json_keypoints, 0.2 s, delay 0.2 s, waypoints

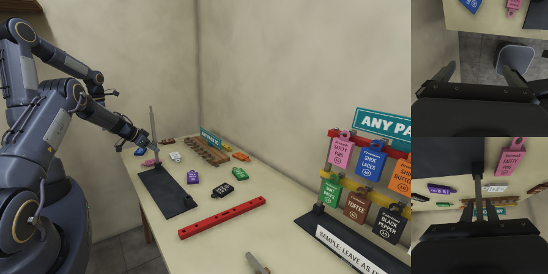R 484 311 121, 70 4 -71, -6 100 0, 29. L 290 510 223, 0 0 -100, 0 -100 0, 110. Base. Camera 246 -620 559, 45 81 -38, 87 -49 -2
{"right": {"points": [400.1, 306.2, 206.7, 485.8, 287.2, 121.5, 482.9, 335.6, 121.5]}, "left": {"points": [290.5, 509.9, 343.3, 290.3, 444.7, 223.5, 290.3, 574.7, 223.2]}, "base": [0.0, 0.0, 0.000]}

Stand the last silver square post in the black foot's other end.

{"right": {"points": [391.6, 305.8, 216.7, 477.2, 286.2, 131.4, 474.7, 334.7, 131.6]}, "left": {"points": [290.4, 509.8, 343.3, 290.3, 444.7, 223.4, 290.3, 574.7, 223.3]}, "base": [0.0, -0.2, 0.001]}
